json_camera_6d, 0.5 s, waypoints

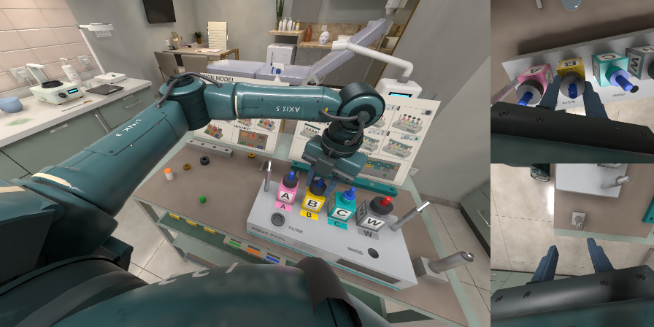R 444 124 240, 0 73 69, 3 -69 73, 49. L 185 58 412, 0 73 68, 70 48 -52, 37. Base. Camera 479, 0 -73 -68
{"right": {"position": [0.444, 0.124, 0.240], "rotation": [-1.000, -0.017, 0.019, 0.026, -0.686, 0.728], "gripper": 0.049}, "left": {"position": [0.185, 0.058, 0.412], "rotation": [0.711, -0.482, 0.513, 0.703, 0.482, -0.522], "gripper": 0.037}, "base": [0.000, 0.000, 0.000]}

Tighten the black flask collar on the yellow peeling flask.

{"right": {"position": [0.444, 0.123, 0.240], "rotation": [-1.000, -0.017, 0.019, 0.026, -0.685, 0.728], "gripper": 0.049}, "left": {"position": [0.185, 0.058, 0.413], "rotation": [0.903, -0.291, 0.316, 0.429, 0.617, -0.659], "gripper": 0.027}, "base": [0.000, 0.000, 0.000]}
